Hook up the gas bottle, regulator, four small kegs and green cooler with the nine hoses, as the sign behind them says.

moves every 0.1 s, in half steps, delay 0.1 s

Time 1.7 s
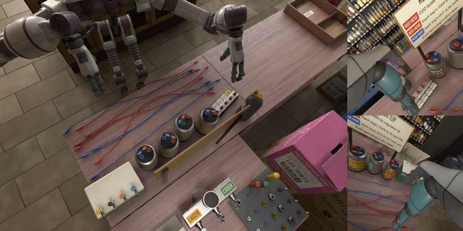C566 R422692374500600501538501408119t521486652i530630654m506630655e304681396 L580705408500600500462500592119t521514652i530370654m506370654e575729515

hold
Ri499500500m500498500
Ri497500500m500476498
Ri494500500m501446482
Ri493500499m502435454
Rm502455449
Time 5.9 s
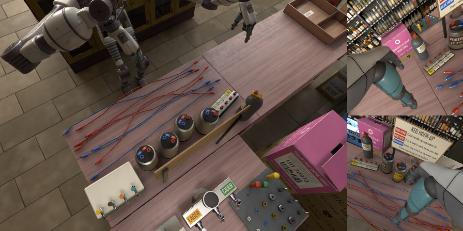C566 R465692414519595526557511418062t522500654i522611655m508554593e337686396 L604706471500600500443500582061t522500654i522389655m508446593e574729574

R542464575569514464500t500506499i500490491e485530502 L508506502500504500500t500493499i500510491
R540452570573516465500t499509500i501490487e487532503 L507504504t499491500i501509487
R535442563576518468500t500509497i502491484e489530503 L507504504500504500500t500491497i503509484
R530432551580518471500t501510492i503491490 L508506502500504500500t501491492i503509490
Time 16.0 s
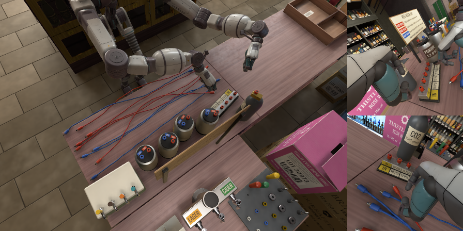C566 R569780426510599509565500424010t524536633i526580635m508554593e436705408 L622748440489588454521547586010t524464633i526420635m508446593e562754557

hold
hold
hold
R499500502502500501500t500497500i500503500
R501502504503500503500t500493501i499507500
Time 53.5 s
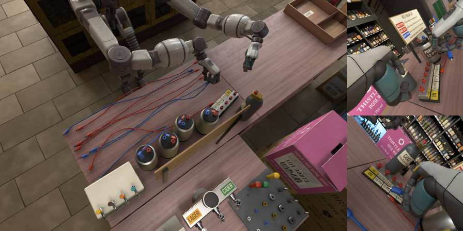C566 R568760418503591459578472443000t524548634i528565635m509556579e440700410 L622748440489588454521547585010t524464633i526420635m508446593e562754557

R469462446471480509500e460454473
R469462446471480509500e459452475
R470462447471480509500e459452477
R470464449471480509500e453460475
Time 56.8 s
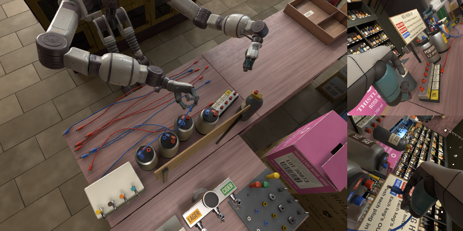C566 R533718353541513410591498541000t525548634i528565635m509556579e380668393 L622748440489588454521547586010t524464633i526420635m508446593e562754557

R472518447497500503500e476516496
R475520454e478516496
R482518466499500502500
R490514481499500502500
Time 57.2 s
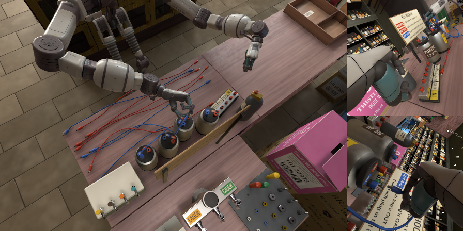C566 R527722343541512410591500541000t525548634i528565635m509556579e375671392 L622748440489588454521547586010t524464633i526420635m508446593e562754557

R496510491
R499506498
hold
hold
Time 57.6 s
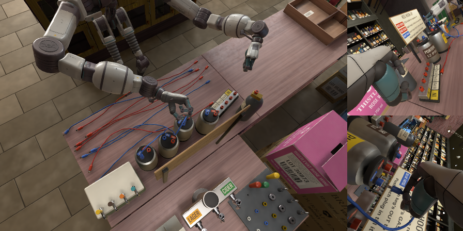C566 R526723341541512409591501541000t525548634i528565635m509556579e374673392 L622748440489588454521547586010t524464633i526420635m508446593e562754557

hold
R500502500
R498506499
R498508501
R498510501
R498510501
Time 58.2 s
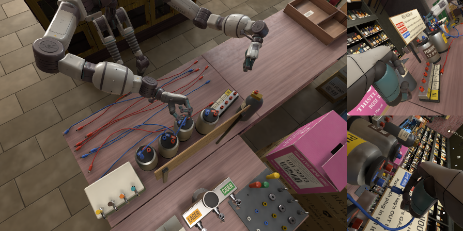C566 R526725341541512410591501541000t525548634i528565635m509556579e374675392 L622748440489588454521547586010t524464633i526420635m508446593e562754557

R496510499
R498508499
R500508500
R502508501
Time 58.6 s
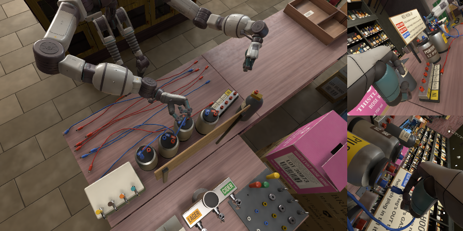C566 R525726341541512409591501541000t525548634i528565635m509556579e373676391 L622748440489588454521547586010t524464633i526420635m508446593e562754557

R502510501
R502510501
R499512502
R499514502t501511494i502489494
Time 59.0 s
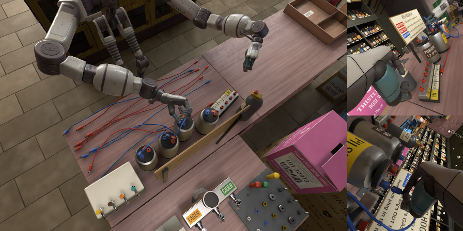C566 R525728341541512409591501541000t524548634i528566635m509556579e374677391 L622748440489588454521547586010t524464633i526420635m508446593e562754557

R500514500t501513493i502488493
Rt502515492i503486492
Rt502517490i502484490
R501502498t502519488i502482488
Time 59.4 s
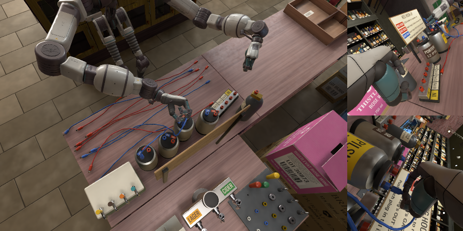C566 R525729342541512409591501541000t525549634i530565635m509556579e374678391 L622748440489588454521547586010t524464633i526420635m508446593e562754557

hold
hold
R500500500
hold
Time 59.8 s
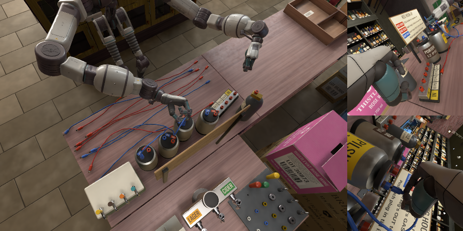C566 R525729341541512409591501541000t523549634i528566636m509556579e374678391 L622748440489588454521547586010t524464633i526420635m508446593e562754557

hold
R495502503
R491504504
R493512504
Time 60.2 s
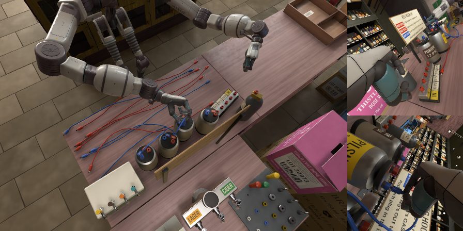C566 R525729342541512409591501541000t523549634i528566636m509556579e374678391 L622748440489588454521547586010t524464633i526420635m508446593e562754557

R496522501
R498530499t504518489i504483489
R499538498t503515491i503485491
R499540496t503513493i503487492m500499502
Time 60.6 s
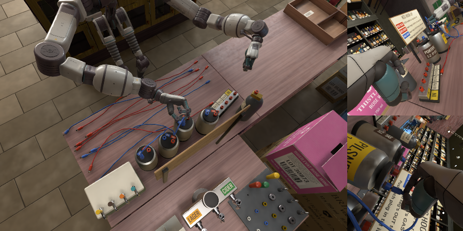C566 R524730343541511409591501541000t523549634i528566636m509556579e373680391 L622748440489588454521548585010t524464633i526420635m508446593e562754557

R499540496t502510495i502489494m500499503
R499534496t503508496i502491495m500499504
R499526496t503505497i501494496m500499504
R497510495m500500504
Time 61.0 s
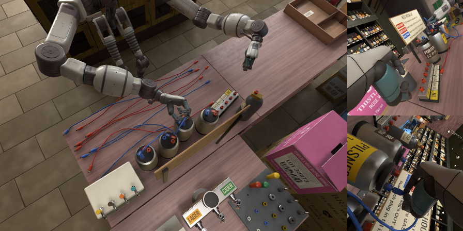C566 R524731343541511409591500541000t520548634i527567637m509555582e373681391 L622748441489588454521548585010t524464633i526420635m508446593e562754557

R497498495t505506497i501493496m500500503
R497498495t505507497i502492496m500500502e498488501
R499500498t505508496
Ri502491495
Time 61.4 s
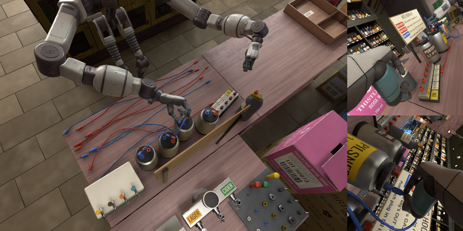C566 R524730342541512410591501541000t521548634i528567637m509554586e372679391 L622748440489588454521547586010t524464633i526420635m508446593e562754557

Rt504509496
R499504498t504509495i501490494
Rt504510495
Ri502489494m500500499
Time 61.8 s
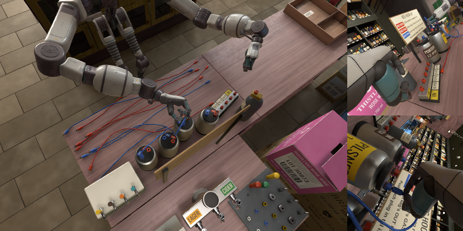C566 R524730342541512409591501541000t521548634i527567637m509554586e373680391 L622748440489588454521547586010t524464633i526420635m508446593e562754557

R499508498t504511495
R499516498499500502500t505511494
R499524498t505512494i503488493m500500499
R499532498
R499540498t504513493i501486492m500500499
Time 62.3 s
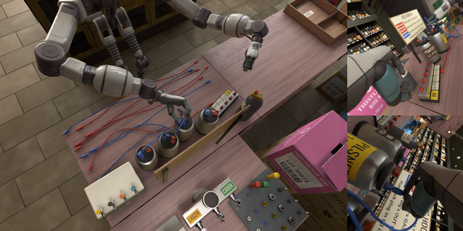C566 R524731343541511409591501541000t521548634i529567637m509554585e373680391 L622748440489588454521548585010t524464633i526420635m508446593e562754557

R497546495t505513493i498485490m500500499
R493542494t507514493i496484489m500500499
Ri498483489m500500499
R491518496t512514492i504483489m500500499
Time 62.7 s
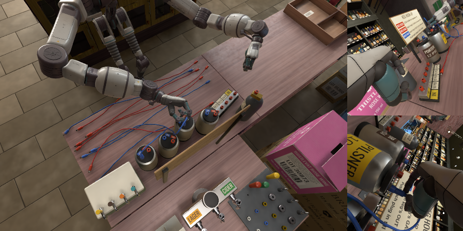C566 R525734343541511409591501541000t514549633i527569638m509554584e374683391 L622748441489588454521548585010t524464633i526420635m508446593e562754557

R493508496t512515492i504482489m500501499e496490501
R493498496i504481488m500501499e498484501
R495490497t511516491m500500499e498484501
R495492497m500500499e496492501
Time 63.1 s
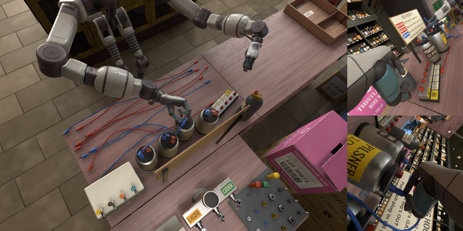C566 R525732342541512409591501541000t517549634i527568638m509555582e373681391 L622748440489588454521547586010t524464633i526420635m508446593e562754557

Rt508516490i504481487m500500499e496492501
R494498498t508517490m500500499
Ri504481487m500500499
Rt508518489i504480486m500500499
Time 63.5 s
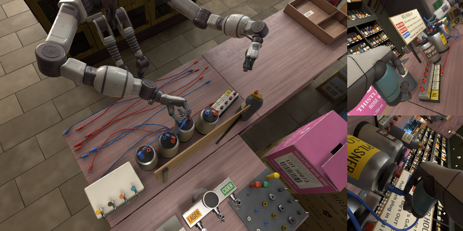C566 R524732342540512409591501541000t518549634i528567637m509555581e373680391 L622748440489588454521547586010t524464633i526420635m508446593e562754557

Rt508519489m500500499
Ri504480486
Rt508515491i503484489m500500501
R500500508t507502496i501498495m500499506
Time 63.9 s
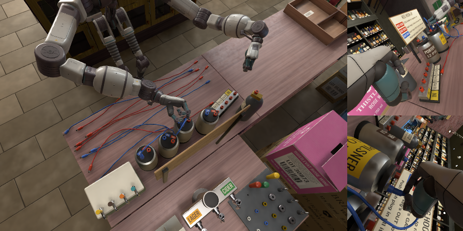C566 R524732341540512409591501541000t518549634i528567637m509555580e373680391 L622748440489588454521547586010t524464633i526420635m508446593e562754557

R499500510t506490500i499510498m499501509
R498502514t505489500i498514499m500500508
R494500521t503490500m500500507
R488494530t501496499i499505500
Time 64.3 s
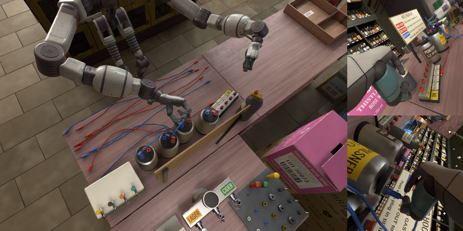C566 R524732343541512410591501541005t524540634i527575635m509555589e372680391 L622748440489588454521547586010t524464633i526420635m508446593e562754557

R479486542
R471480555e474476504
R469474564e472468505 Le498496501
R469470570e471466507
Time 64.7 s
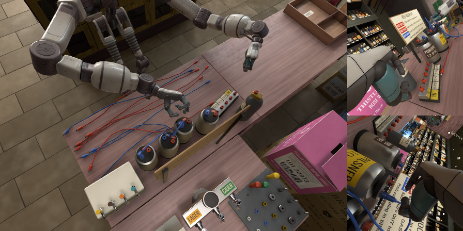C566 R520729351541512409591502541011t525536633i526580635m509554593e368677391 L622748440489588454521547586010t524464633i526420635m508446593e562754557

R471476565e478474507
R478478552e482478506
R486484529e491486504
Re498496501
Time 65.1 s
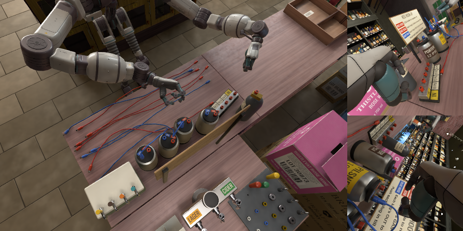C566 R514723365541512410591501541011t525536633i526580635m509554593e363671393 L622748440489588454521548585010t524464633i526420635m508446593e562754557

hold
R501502498
hold
R503496505502502499500
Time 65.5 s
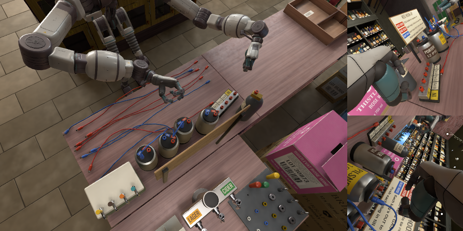C566 R513723366541512409591502541011t525536633i526580635m509554593e362670393 L622748440489588454521547586010t524464633i526420635m508446593e562754557

R508494508505504497500
R518488519511508497500
R525482529519512497500e538470504
R534472542524516494500e552464505
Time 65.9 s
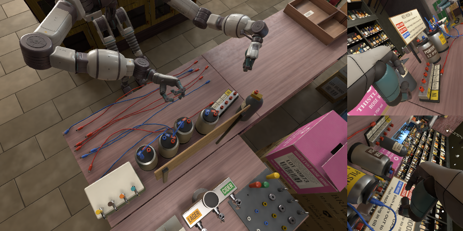C566 R516721368537517409593497537011t525536633i526580635m509554593e367667393 L622748440489588454521547586010t524464633i526420635m508446593e562754557

R536466551529518493500e558460509
R539470556533520492500e563464510
R538478553533520492500
R538492551531522494500
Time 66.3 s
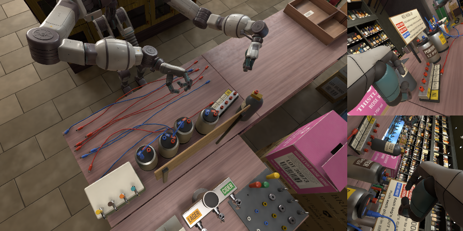C566 R522717377528532410596487525011t525536633i526580635m509554593e377662394 L622748440489588454521547586010t524464633i526420635m508446593e562754557

R537508549531522494500e570494508
R537522549533520492500
R537526547533520492500
R535534548533520492500
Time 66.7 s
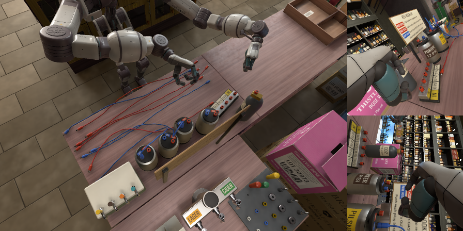C566 R530718388517551416597477506011t525536633i526580635m509555593e390661396 L622748440489588454521547586010t524464633i526420635m508446593e562754557

R537534547531520492500e564520508
R535536546531520492500
R537534549531520492500
R535536546531520494500
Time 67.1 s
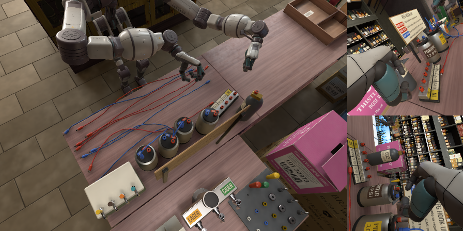C566 R537726399510569428595472486011t525536633i526580635m509555593e403666397 L622748440489588454521547586010t524464633i526420635m508446593e562754557

R534534544531520492500e558532509
R534536544533520492500e549534511
R533536546533520492500e550536513
R533536546531520492500e545538512
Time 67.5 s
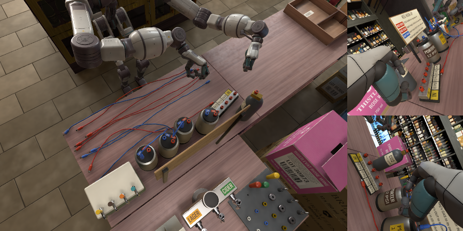C566 R544734409505584445590473466011t525536633i526580635m509555593e415673399 L622748440489588454521547586010t524464633i526420635m508446593e562754557

R534534544531520492500
R532542545533520492500
R534536544531520492500
R532538544531520492500e539542516
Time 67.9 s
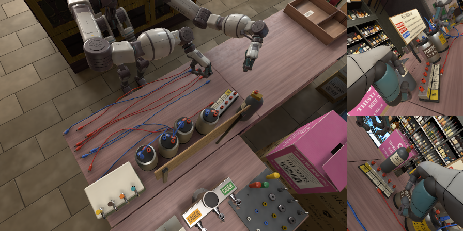C566 R551743419503594466582478447011t525536633i526580635m509555593e424682402 L622748440489588454521547586010t524464633i526420635m508446593e562754557

R532538544531520492500
R532536545533520492500
R532542545533520492500
R531544539529518491500e525550515
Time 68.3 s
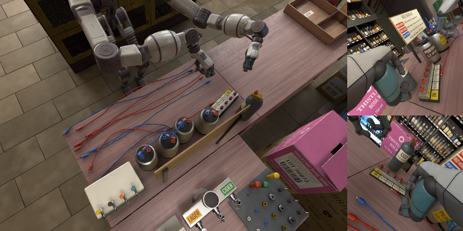C566 R558751430505599488571488431011t525536633i526580635m509555593e431692405 L622748440489588454521547586010t524464633i526420635m508446593e562754557

R526550536525516492500e521548514
R518560527520512495500e515550512
R512572518513508497500e510552511
R506576508507504498500e502546507
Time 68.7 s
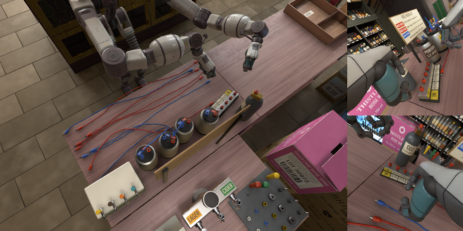C566 R564761438510599506562498422011t525536633i526580635m509555593e436702408 L622748440489588454521547586010t524464633i526420635m508446593e562754557

R503574505e500542506
R501556502e499532504
R500538500e499522504
R499520498
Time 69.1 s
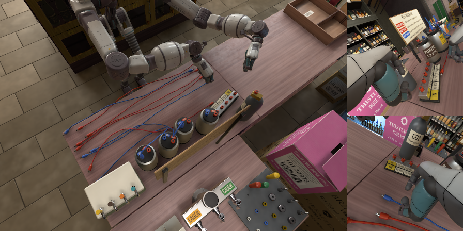C566 R565776439511599509561500421011t525536633i526580635m509555593e437711409 L622748440489588454521547586010t524464633i526420635m508446593e562754557

hold
hold
hold
R501506502502502501500
